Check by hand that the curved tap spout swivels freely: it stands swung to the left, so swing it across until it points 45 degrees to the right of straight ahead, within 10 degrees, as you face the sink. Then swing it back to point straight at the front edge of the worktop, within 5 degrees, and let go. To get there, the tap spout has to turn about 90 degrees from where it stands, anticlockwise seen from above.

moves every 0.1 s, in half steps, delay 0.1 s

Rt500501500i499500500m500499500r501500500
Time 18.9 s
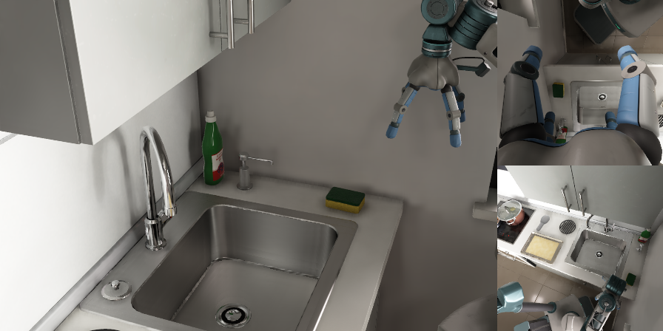C529 R592641553500600500408500460161t500407658i593500658m500593658r407500658e645614522

R495500497501500503500t500512500i488500500m500488500r512500500
R484500491501500505500
R466500478502498513500t500511499i489500499m500489499r511500499
R444502466504496521500t500511499i490500499m500490499r510500499
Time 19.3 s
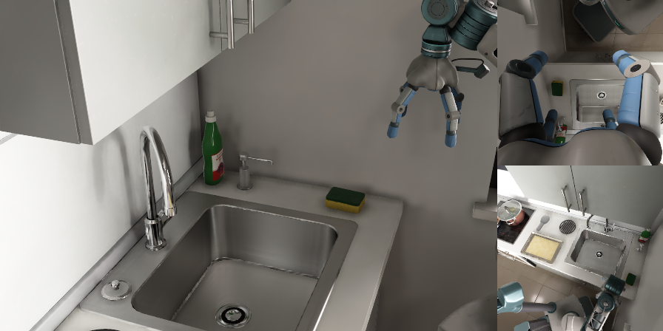C529 R590641552497600501408498460146t500418658i583500658m500583658r417500658e645614522

R425502455505494528500t500512500i489500500m500489500r511500500
R412502448504494530500t500512500i488500500m500488500r512500500
R405502444503496532500t500513500i488500500m500488500r512500500
R404502443501496531500t500512500i488500500m500488500r512500500
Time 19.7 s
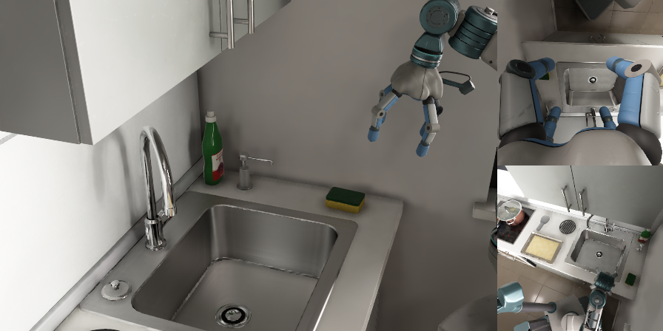C529 R573641542478597503412482456118t500432657i570500658m500570658r430500658e646614521

R404502443499496530500t500512500i488500500m500488500r512500500
R403504444500498528500t500505500i488500500m500488500r512500500
R405504448502500524500t500505500i495500500m500495500r505500500e478504494
R413502450503502523500t500504500i495500500m500495500r505500500e473512475
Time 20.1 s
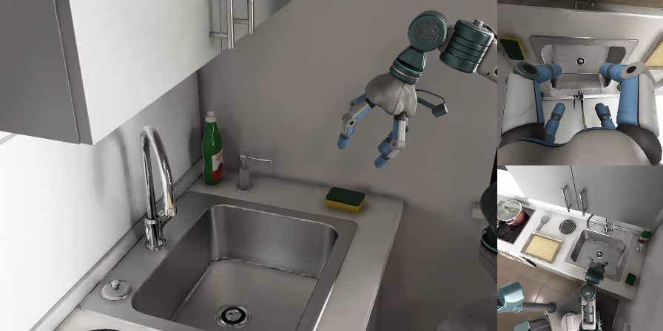C529 R552642531459591503418465455093t500445657i556500658m500556658r444500658e643614522

R417502448501502522500i494500499m500494499r506500499e464514466
R409504446503504523500t500513497i480500496m500480496r520500496
R404506450503506523500t500506499i492500499m500492499r508500499
R401506448506508522500t500498501i503500501m500503501r497500501
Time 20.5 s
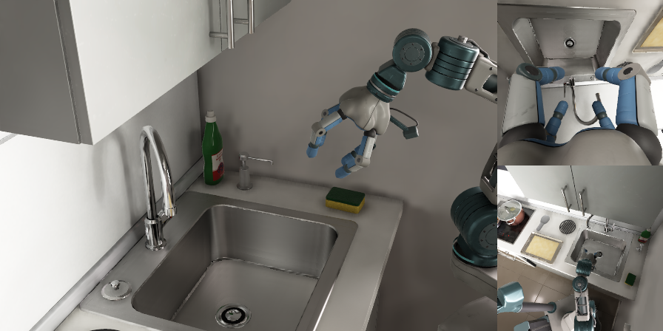C529 R533642520445584506424453456071t500454656i544500656m500544656r456500656e635616516

R400506450510510522500t500493502i509500502m500509502r491500502
R398506449512512523500
R399508451514512524500
R397510455516514525500
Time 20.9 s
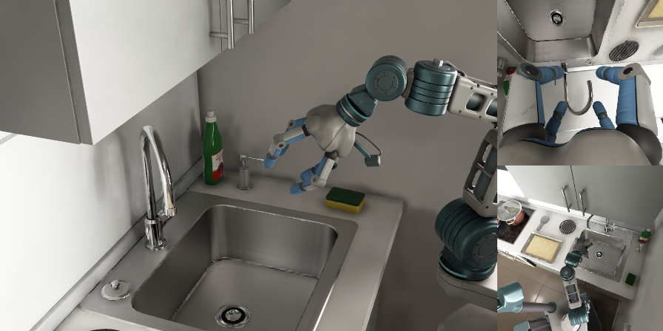C529 R511644509434573515428444458083t500449658i550500657m500550657r449500657e622616508

R397510455517518526500
R398512458520520525500
R401514464524520527500
R406514474525522526500
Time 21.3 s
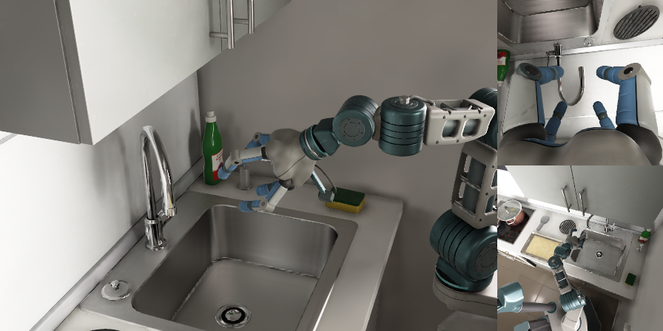C529 R489646501425558533434438459083t500449658i551500658m500551658r449500658e606614497

R419514484523522525500
R438514492520518521500
R458512501518514517500
R474508506513510510500
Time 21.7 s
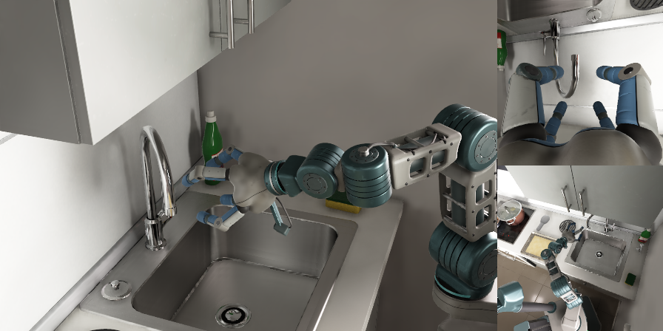C529 R474648498423540551438434458083t500449658i551500658m500551658r449500658e588615483

R484506507509506505500
hold
hold
hold
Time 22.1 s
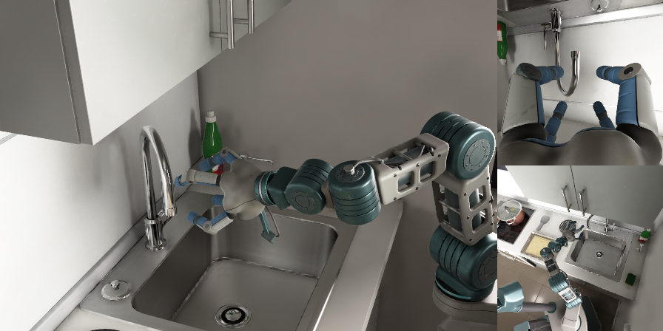C529 R471649499424534555439434457083t500449658i551500658m500551658r449500658e582617479

hold
R499502502t500502500i499500500m500499500r501500500
R491506511499502502500t500505500i495500500m500495500r505500500
R480514523501502503500t500505500
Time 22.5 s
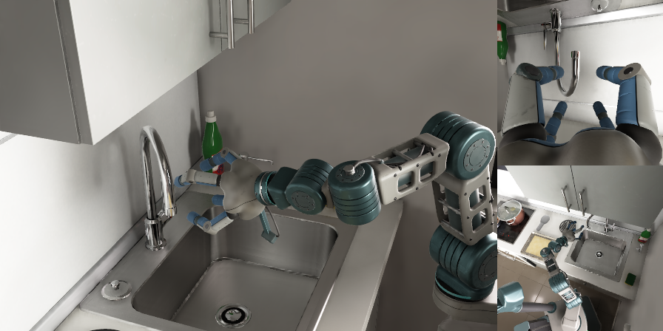C529 R471649500424534556439434457082t500450658i551500658m500551658r449500658e582617479

R462526543502500504500t500505500i495500500m500495500r505500500
R447536560506500506500t500506500i495500500m500495500r505500500
R440536565505500507500i495500500m500495500r505500500
R439530555505500507500t500504499i494500499m500494499r506500499
